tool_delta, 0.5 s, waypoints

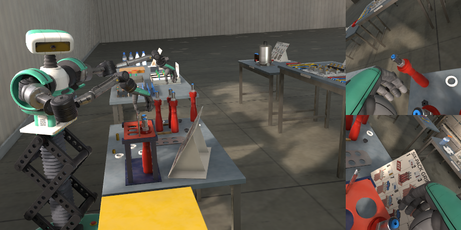R -178 467 1721, 5 100 2, 79 -5 61, 38, tips 15 20 125, 21 73 126, 4 73 126, -12 74 122, -28 76 109. L -38 459 2412, -1 100 0, -79 -1 -62, 48, tips 14 -15 124, 21 -78 125, 4 -78 125, -13 -79 122, -27 -81 109. Base. Camera 799, -2 28 96, 100 5 0

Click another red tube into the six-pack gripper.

R500500500500500500501t500500500i500500500m500500500r500500500l500500500 L496504585500500500499t500500500i500500500m500500500r500501500l500500500 B500500500
